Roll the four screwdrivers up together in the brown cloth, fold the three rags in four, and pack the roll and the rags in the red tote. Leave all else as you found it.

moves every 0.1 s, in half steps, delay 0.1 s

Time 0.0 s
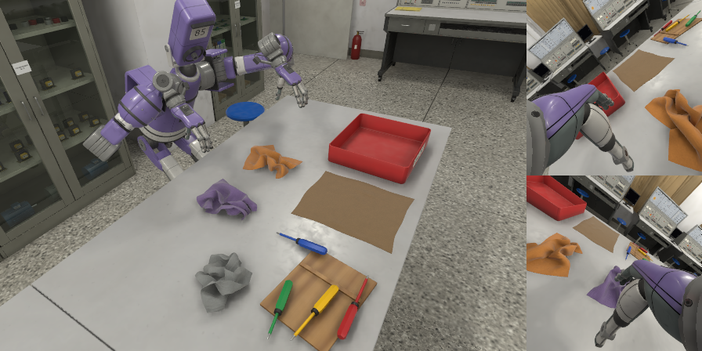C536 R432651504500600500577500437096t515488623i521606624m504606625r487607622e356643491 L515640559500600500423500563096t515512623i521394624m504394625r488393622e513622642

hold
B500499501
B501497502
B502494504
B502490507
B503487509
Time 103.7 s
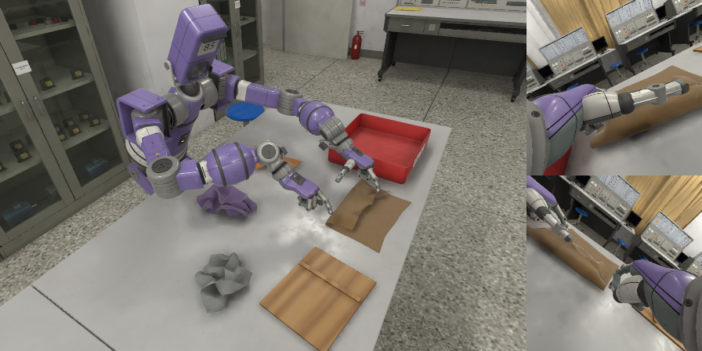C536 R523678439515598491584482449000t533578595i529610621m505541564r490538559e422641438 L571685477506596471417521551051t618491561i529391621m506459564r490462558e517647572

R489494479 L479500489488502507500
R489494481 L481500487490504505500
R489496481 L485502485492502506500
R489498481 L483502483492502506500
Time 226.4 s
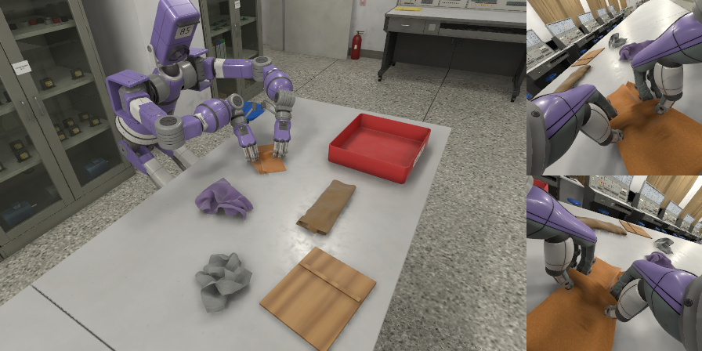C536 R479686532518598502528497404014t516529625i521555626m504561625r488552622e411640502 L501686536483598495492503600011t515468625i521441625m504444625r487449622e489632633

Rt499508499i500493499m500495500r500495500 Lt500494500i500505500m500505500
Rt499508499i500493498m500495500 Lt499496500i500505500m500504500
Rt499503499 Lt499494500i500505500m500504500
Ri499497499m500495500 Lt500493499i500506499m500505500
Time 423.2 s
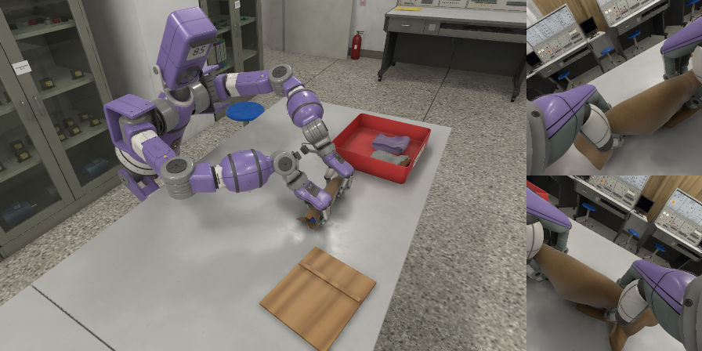C536 R533685443510599510585497448012t514523624i523552626m506546626r488555620e433641437 L552685471496599486415504552013t514479624i521448626m503454625r488453621e509619559

R500488500 L500488500t504469492
R500486500 L500486500
R500486502 L500486500
R500490500 L500490500t503474493i498518492m502506497
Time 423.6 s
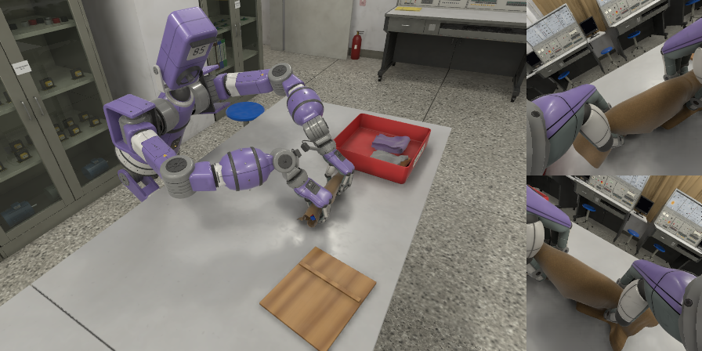C536 R533683443510599510585496448012t514523624i523552626m506546626r488555620e433640437 L552683471496599486415503552013t513478624i521447626m503454625r488453621e509618560

R500496502 Lt503475494i498518493
R500498500 Lt504472493i497519492
Rm499493495 Lt504469491i493520491m500507496
hold
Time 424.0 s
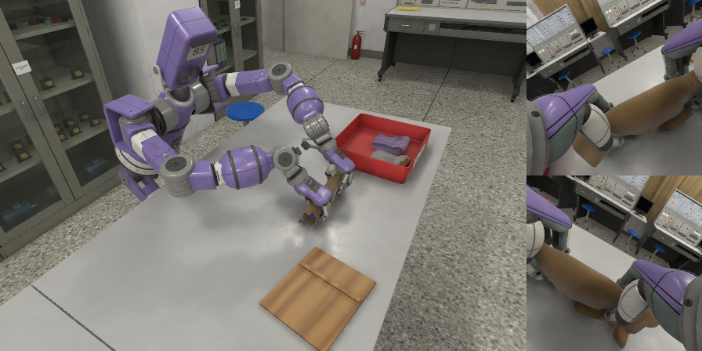C536 R533682443510599510585496448012t514523624i523552626m506546626r488555620e433640437 L552682471496599486414503552013t514478624i524447627m505453625r488453621e509618560

hold
R500498500 L500498500i497521491
R500492502t503527493i497481492m500493496r500500501 L500492500t504472493i497520492
R500486502t503525494i497482493m500494497r500501501 L500486500t503474493i497519492m501506496
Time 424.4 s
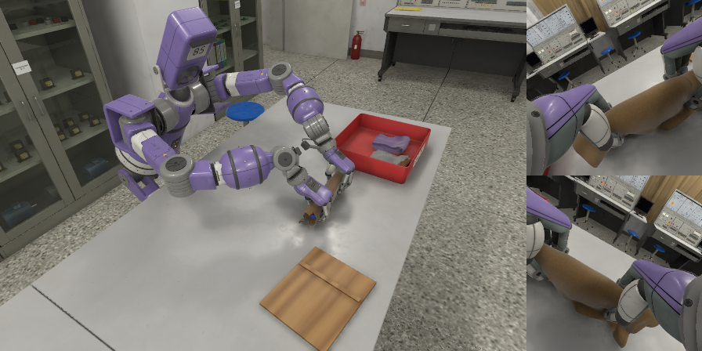C536 R533681443510599510585496448012t514523624i522552626m504546625r488555620e433639437 L552681471496599486415503552013t514478624i522447627m504453625r488453621e509618560

R500482502t503524494i498483493 L500482500t503477495i498517493m500505497
R500480500t503524494m502495497r500499500 L498480500t503475494
R500478498t503524495i502484494r500499500 L498478500t503475495
R500478500t503524495 L498478500i493515494
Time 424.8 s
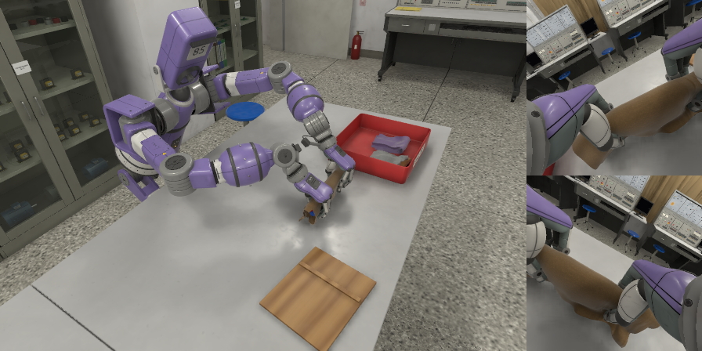C536 R533678443510599510585496448013t514521624i516552626m503546625r488555621e433638437 L552678471496599486414503552014t514481625i527448626m504454625r488453621e508617560

R500478500e502482500 L500478500t503475495
R500478502 L500478500
R500478500t502524495i495487495 L500480500t504478496i498513495m501504498
R500482500 L500482500t503483497i500510496m501502499
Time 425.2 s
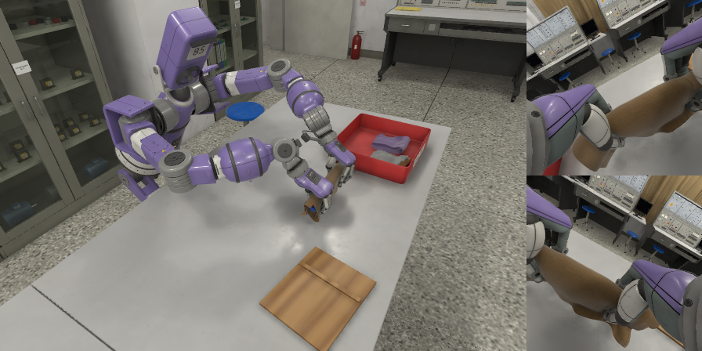C536 R533673443510599510585496448012t515521625i525551626m504545625r488554621e433635437 L552673471496599486415503552015t512481625i520448626m503454625r488453621e508614561

Rt502523495 Lt503485498
Rm501496498
L500500500t503483497
Lt503480497i499511496m500503499
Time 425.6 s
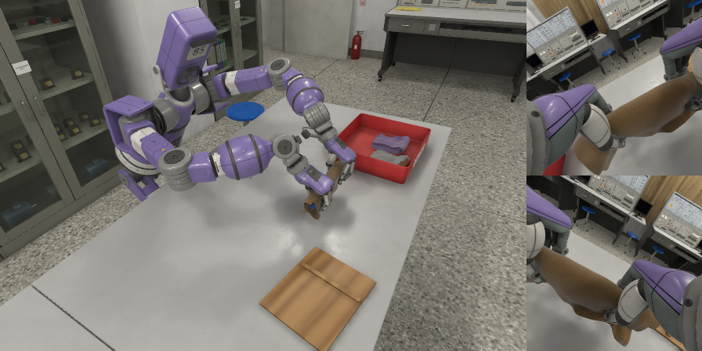C536 R533672443510599510585496448013t514521625i520552626m504546625r488554621e433634437 L552672471496599486415503552016t513482625i522449626m504454625r488453621e508614561

Lt503479496m501503498
Lt503477496i498512495m501504498
Lt503476495i497513495
Lt503475495
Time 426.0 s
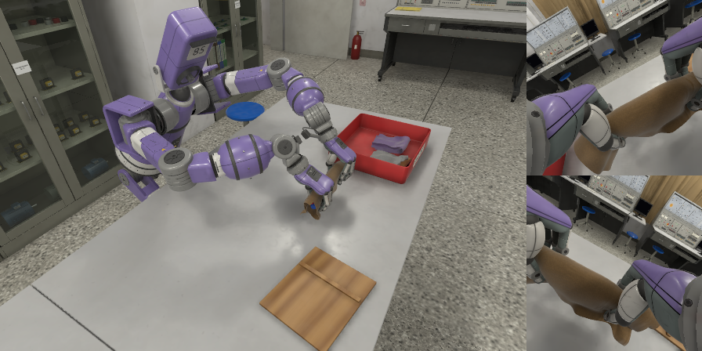C536 R533672443510599510585496448013t514521625i520552626m504546625r488554621e433634437 L552672470496599486415503552015t514482625i523449626m504454625r488453621e508614561

hold
hold
Li498514494
hold
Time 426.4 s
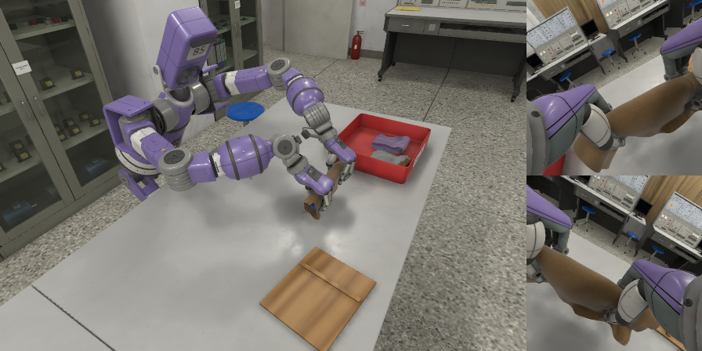C536 R533672443510599510585496448013t514521625i520552626m504546625r488554621e433634437 L552672470496599486415503552014t514480625i522448626m505454626r488453621e508614561

Lm500505497
R500498502
hold
hold
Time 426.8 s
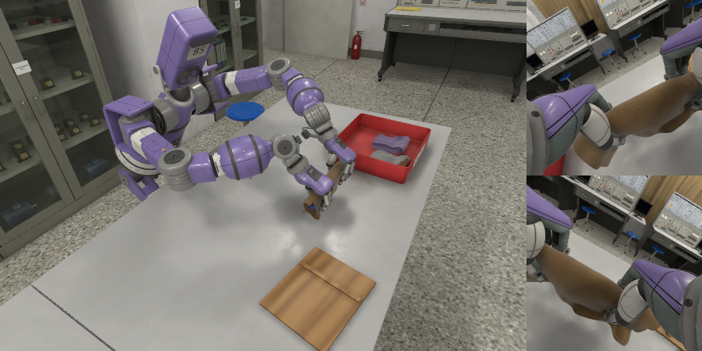C536 R533672443510599510585496448013t514521625i520552626m504546625r488554621e433634437 L552672470496599486415503552012t514478625i522448626m504454625r488453621e508614561

Lt502480496i498514495m501504498
Lt502479495i497515494m501505497
Lt502480496i497514495m500504498
Lt503479495i497515494m500505497
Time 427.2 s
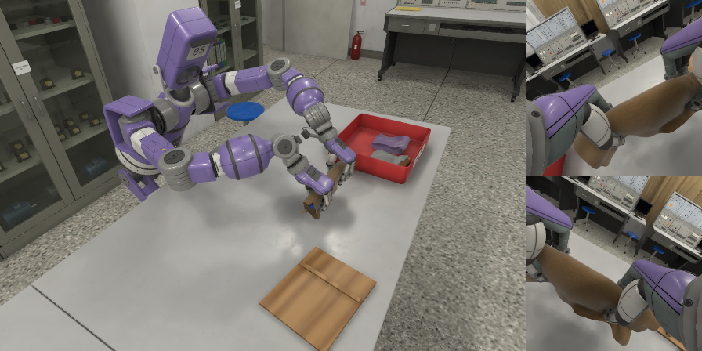C536 R533672443510599510585496448013t514521625i520552626m504546625r488554621e433634437 L552672471496599486415503552013t514478625i523447626m504453626r488453621e508614561

Lt502483497i499513495m500504498
Lt502484497i498512496m501503498
Lt502482497i498512496m501503498
Lt503480496i499513495m501504498
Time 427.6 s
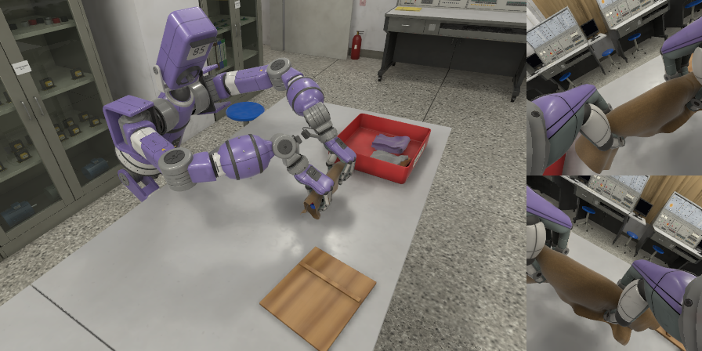C536 R533672443510599510585496448013t514521625i520552626m504546625r488554621e433634437 L552672471496599486415503552014t514480625i521448626m504454626r488453621e508614561

Lt502485498i499510497m500502499
Lt502486498
hold
hold
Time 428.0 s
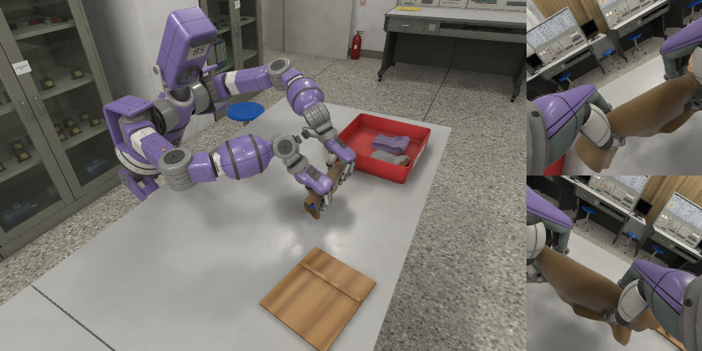C536 R533672443510599510585496448013t514521625i520552626m504546625r488554621e433634437 L552672470496599486415503552015t514480625i521448626m504453626r488453621e508614561

hold
hold
hold
hold
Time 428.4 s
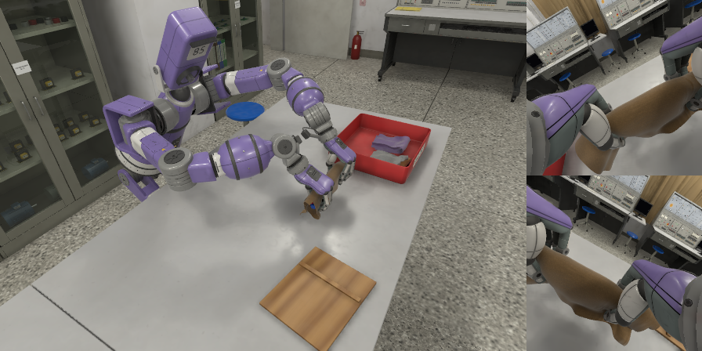C536 R533672443510599510585496448013t514521625i520552626m504546625r488554621e433634437 L552672470496599486415503552015t514481625i521448626m504453626r488453621e508614561

R500490500 L500490500
R502480500 L502478500
R504468498 L504468500e494482498
R504462498 L504464498
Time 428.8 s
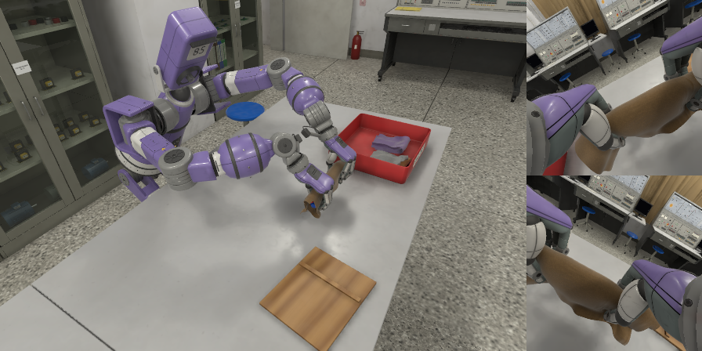C536 R534669443510599510585496448013t514521625i520552626m504546625r488554621e434633437 L552669470496599486415503552015t514481625i521448626m504453626r488453621e507612561

R504460498 L504460498t502484497i499510496m500503498
R504460498 L504460498t502482497i499511496
R506460498 L506460498t502480496i499512495m501504498
R506458498 L506458498t502478496i499513495
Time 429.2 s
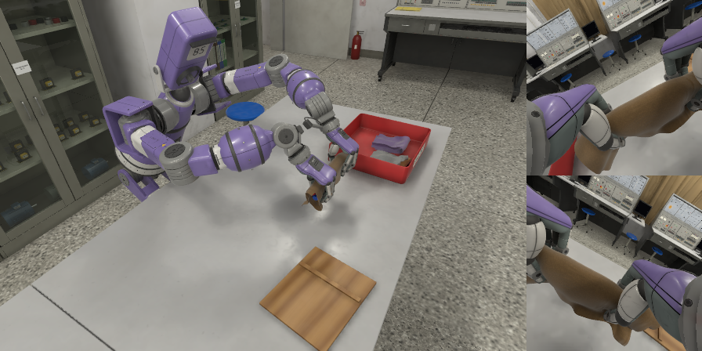C536 R534662443510599510585496448013t514521625i520552626m504546625r488554621e435630438 L553662470495599486415503552015t514481625i521448626m503454625r488453621e507610560

R506454498 L506454498t503477495i499514495m501504498
R508452498 L508452498t503476495
R508452498 L508454498
R508454498e513468517 L508456498
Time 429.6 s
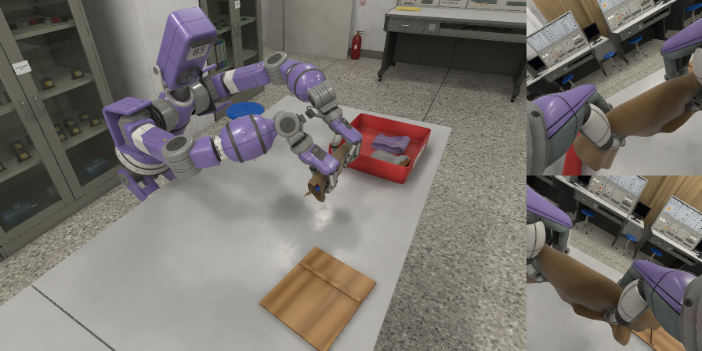C536 R536653442510599510585497448013t514521625i520552626m504546625r488554621e437625441 L554653470496599486415503552013t514480625i524448626m504454625r488453621e505608559

R506462498 L506462498
R506472500 L504470498
R502486500 L502486498
hold
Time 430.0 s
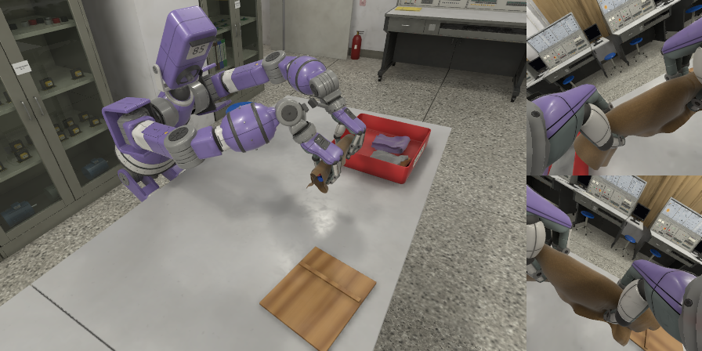C536 R537645442510599510585497448013t514521625i520552626m504546625r488554621e439620444 L556645470495599486414503552013t514479625i525448626m504454625r488453621e504606556

L498498500
hold
hold
hold
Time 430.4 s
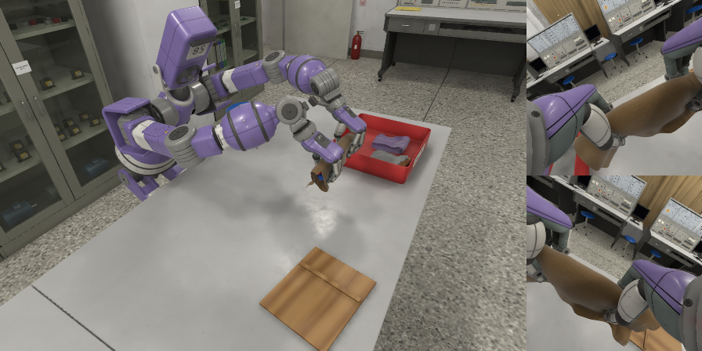C536 R537644442510599510585496448013t514521625i520552626m504546625r488554621e439620444 L556644469496599486415503552013t514479625i525448626m504454625r488453621e504606556

hold
B500502500
B500506500
R502500502 B500510500
B500513500
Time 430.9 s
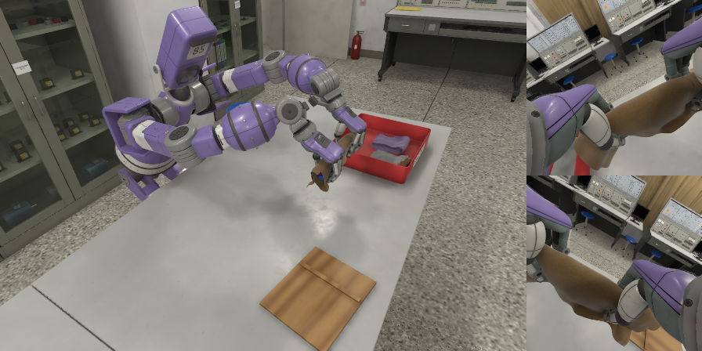C536 R538645443510599510585496448013t514521625i520552626m504546625r488554621e440620446 L557645470496599486415503552013t514479625i525448626m504454625r488453621e505606558

B500516500
B499520500
B499523500
B499526500
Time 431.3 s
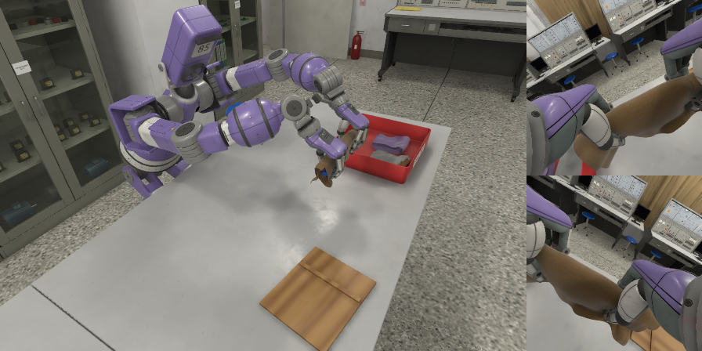C536 R541645448510599510585496448013t514521625i520552626m504546625r488554621e443620450 L560645476496599486414503552013t514479625i525448626m504454625r488453621e508606563

B500528500
B500530500
B499533500
B499535500
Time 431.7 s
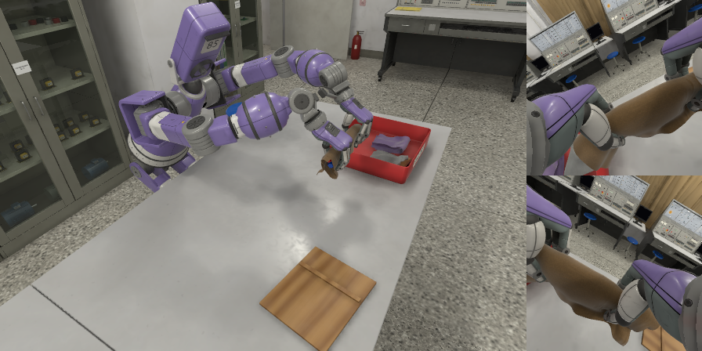C536 R548645459510599510585496448013t514521625i520552626m504546625r488554621e451620463 L566645487496599486414503552013t514479625i525448626m504454625r488453621e515606576

B499537500
B499538501
B499540500
B500540500
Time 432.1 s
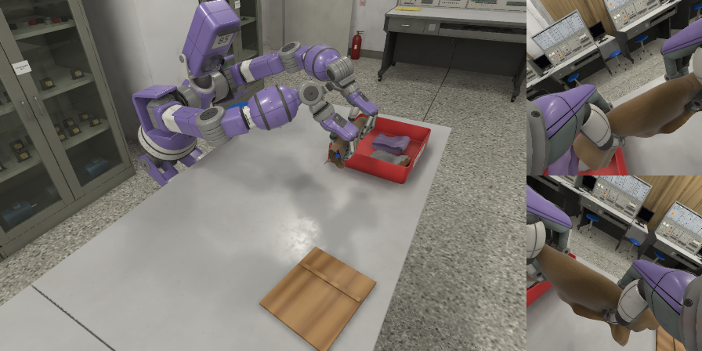C536 R554645471510599510585496448013t514521625i520552626m504546625r488554621e457620473 L573645499496599486414503552013t514479625i525448626m504454625r488453621e521606586

B500541500
B499541501
B499542500
B499541500
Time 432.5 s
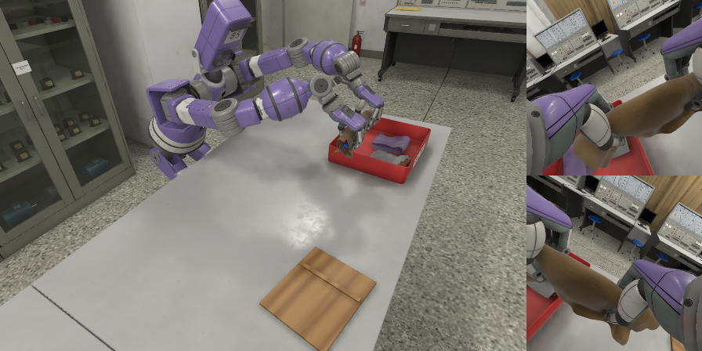C536 R564645488510599510585496448013t514521625i520552626m504546625r488554621e467620492 L583645515496599486414503552013t514479625i525448626m504454625r488453621e532606604

B499540500
B499539500
B499538500
B499537500
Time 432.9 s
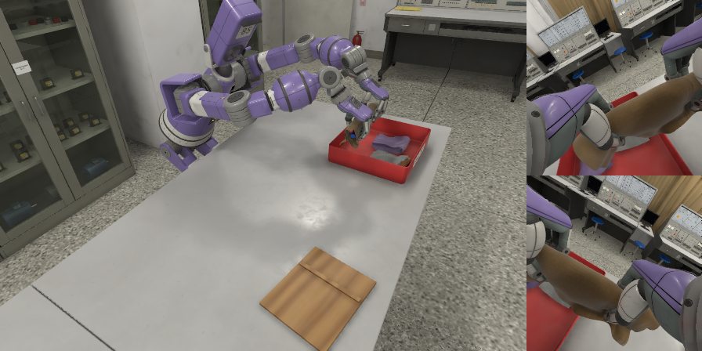C536 R573645502510599510585496448013t514521625i520552626m504546625r488554621e476620506 L591645530496599486414503552013t514479625i525448626m504454625r488453621e540606618

B500535500
B500533500
B499530500
B499528500
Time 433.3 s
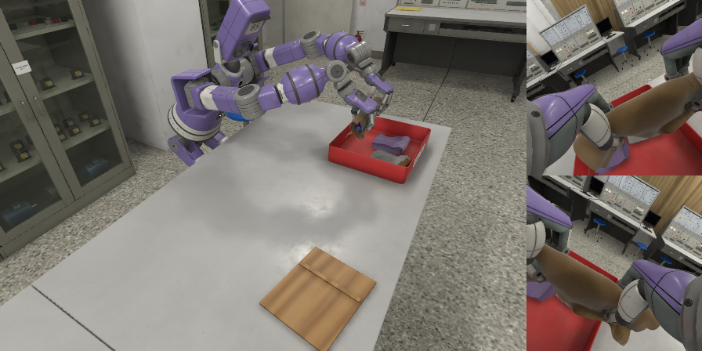C536 R579645513510599510585496448013t514521625i520552626m504546625r488554621e481620515 L598645541496599486414503552013t514479625i525448626m504454625r488453621e546606628

B499526500
B500523500
B500520501
B500516500
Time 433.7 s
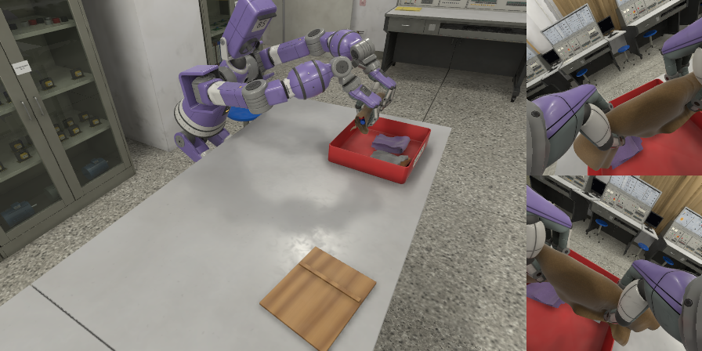C536 R585645524510599510585496448013t514521625i520552626m504546625r488554621e488620526 L604645551496599486414503552013t514479625i525448626m504454625r488453621e552606639

B500513500
B500510500
B500507500
hold
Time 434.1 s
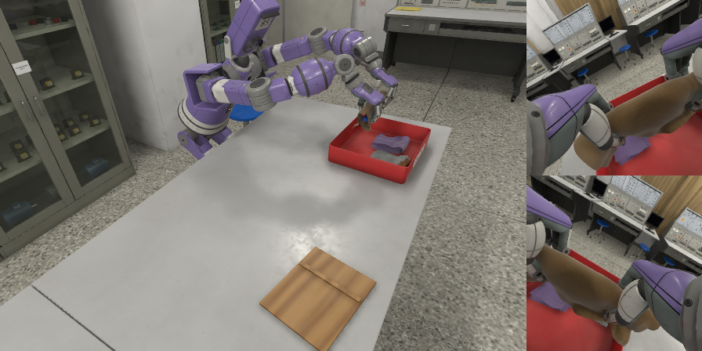C536 R588645528510599510585496448013t514521625i520552626m504546625r488554621e490620530 L606645555496599486414503552013t514479625i525448626m504454625r488453621e554606642

hold
hold
hold
hold
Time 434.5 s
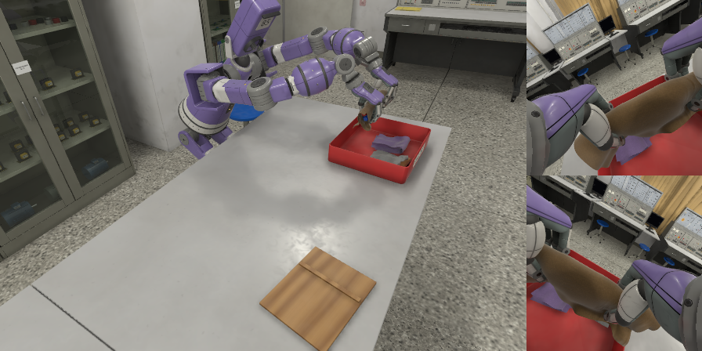C536 R588645528510599510585496448013t514521625i520552626m504546625r488554621e490620530 L606645556496599486414503552013t514479625i525448626m504454625r488453621e554606643

hold
R500500500 L500500500
R502510500 L502510500
R504524500 L504524498
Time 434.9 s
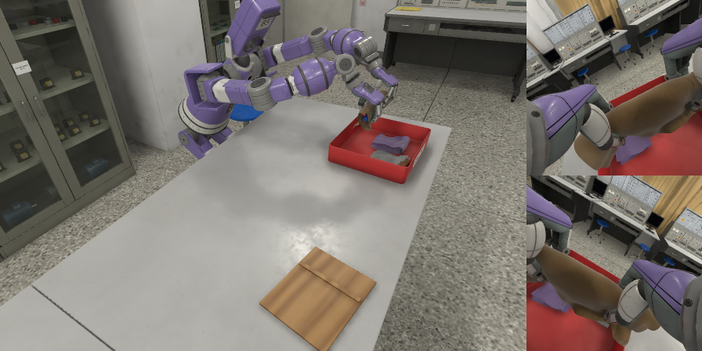C536 R588645528510599510585496448013t514521625i520552626m504546625r488554621e490620530 L607645556496599486414503552013t514479625i525448626m504454625r488453621e554606643

R506540498502500502500 L506540498502500502500
R508550496502500504500 L506550496
R508556496 L508556496502502502500
R508556498502500502500 L508558496502502504500
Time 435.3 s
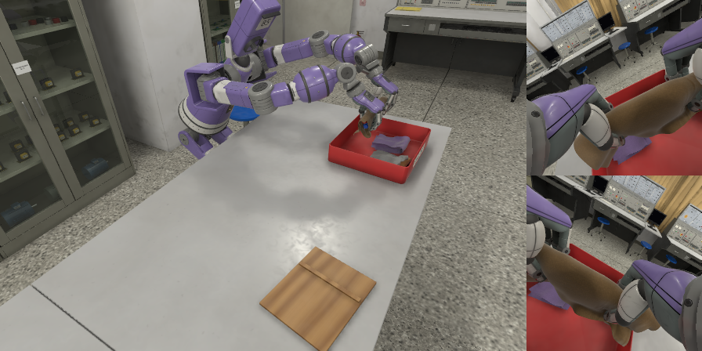C536 R589653528508599511585498448013t514521625i520552626m504546625r488554621e491624530 L608653555495599487414502552013t514479625i525448626m504454625r488453621e555609642

R506552498502500502500 L506552498
R504550498502500504500 L502550498502500502500
R502546500 L500546500502500502500e502516494
R500542500502500504500 L498542500504502504500e500514492
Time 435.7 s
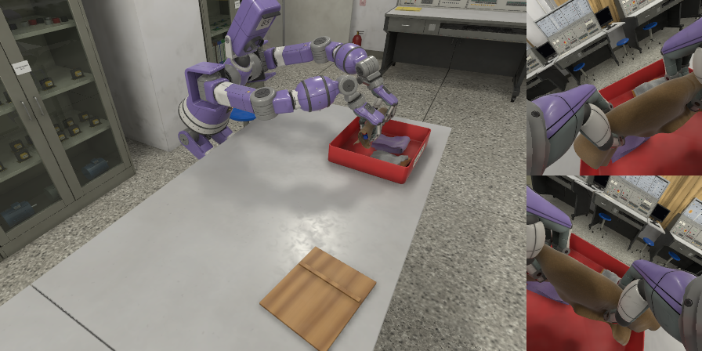C536 R590664528506599512585501448013t514521625i520552626m504546625r488554621e492630531 L609664555492599488414499552013t514479625i525448626m504454625r488453621e557615641

R496538504502500504500 L494538504504502504500
R492532508502500504500 L492534506502500504500
R486528509502500504500 L488528509502500504500
R484520509504498504500e491506490 L483520511502502504500
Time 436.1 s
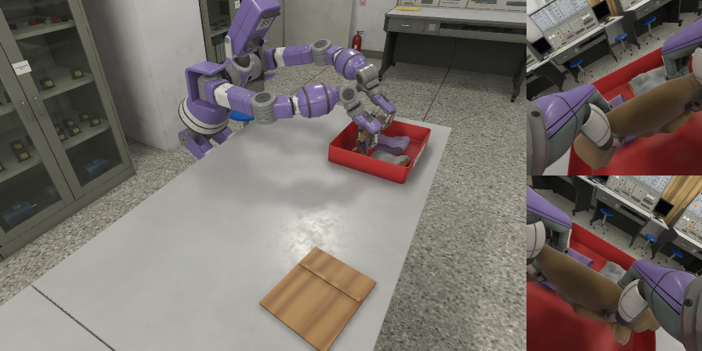C536 R589673529504599514585504448013t514521625i520552626m504546625r488554621e491634530 L608673556489599490415496552013t514479625i525448626m504454625r488453621e558619641

R481520513504498504500e487502487 L481518513504502504500
R481516513502500504500 L481516513504500504500
R481514511502500504500 L481516511504500504500
R481514513502500504500 L481514513502500504500
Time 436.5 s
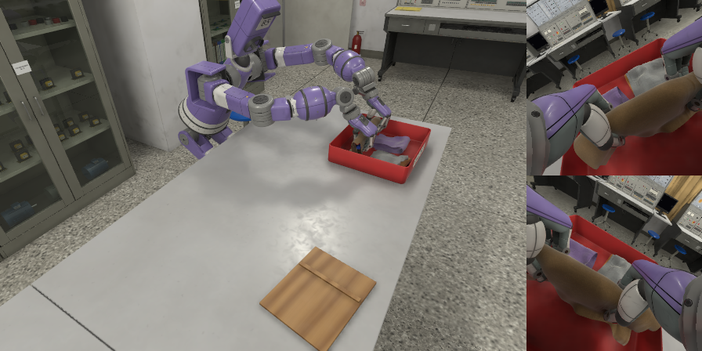C536 R585677531501599516585508448013t514521625i520552626m504546625r488554621e489635527 L604676559486599492415492552013t514479625i525448626m504454625r488453621e559619644

R483512513502500504500 L483514513502502506500
R483512511502500504500 L483512511502502506500
R484512509504500504500 L483512511504500504500
R483512511504498504500 L483510511504500504500
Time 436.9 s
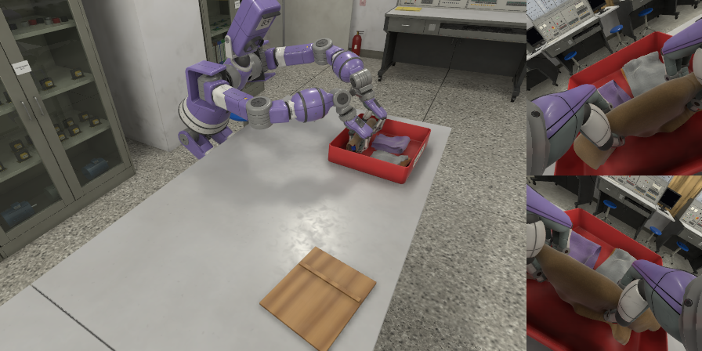C536 R581679534498598518585511448013t514521625i520552626m504546625r488554621e487637526 L600679561483598494415489552013t514479625i525448626m504454625r488453621e559619647

R485510511502498504500 L483510511
R488508509502500504500 L486510509502502504500
R492506506 L490506505
hold
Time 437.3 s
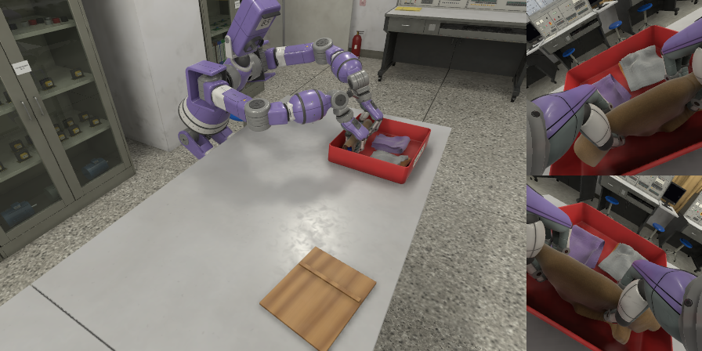C536 R579681536496598519584514448013t514521625i520552626m504546625r488554621e486637525 L597681563481598495416486552013t514479625i525448626m504454625r488453621e560619648

hold
L500498500500500500500
hold
hold
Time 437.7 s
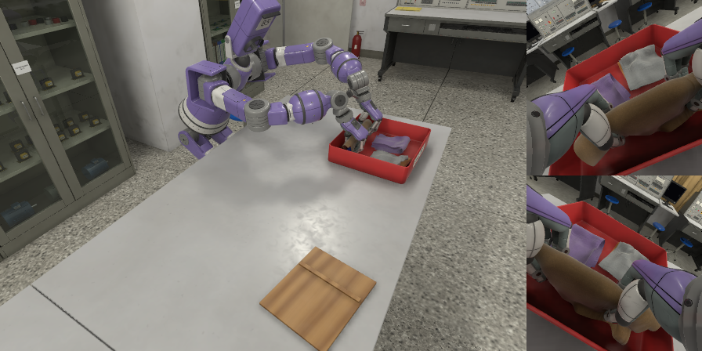C536 R578681536496598519584514448013t514521625i520552626m504546625r488554621e486638525 L597681563481598495415486551013t514479625i525448626m504454625r488453621e560619649

hold
hold
R500498502
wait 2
R502498502
hold
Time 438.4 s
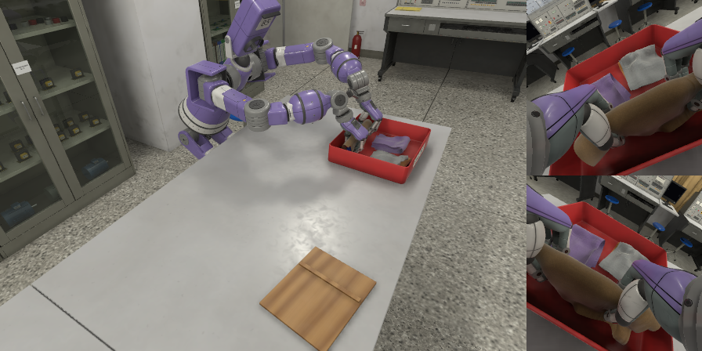C536 R579681536496598519584514448013t514521625i520552626m504546625r488554621e486638525 L597681563481598495415486552013t514479625i525448626m504454625r488453621e560619649

hold
L498500500
R500504502t502518497i501492497m500502500r500504501 L498504500t502482496i496509496m500498499r499495501
R500508502t502502500i502512502m499521503r500515503 L498508500t501498500i498491502m499479503r498481503e498494500
R498510502t501486501i501529502m500536502r500528502 L498510500t501515500i498468501m499463502r499464502e498496498
R498508502t501481500i500538499m500536500r500529500 L500508500t501521500i499463499m500464500r500467500
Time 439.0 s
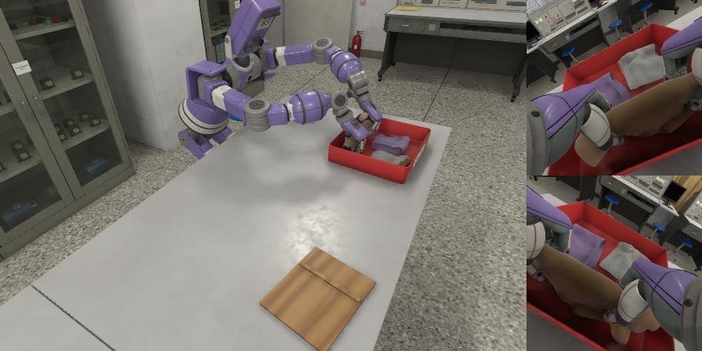C536 R579682536496598519584514448016t514521625i521554627m504551626r488559622e486638525 L597682563481598495416486552015t514477624i524445627m504448626r487446623e560619649

R498506500t500480499i499534496m501522498r500520499 Lt501520500i498470497m501479498r502479498
R500506500t500491499i500517496m500514498r500512498 L500504500t500510499i498487497m501487497r502489498
Ri500505498r500506499 L500502500t500503500m500493499r501492498
Lr500495499
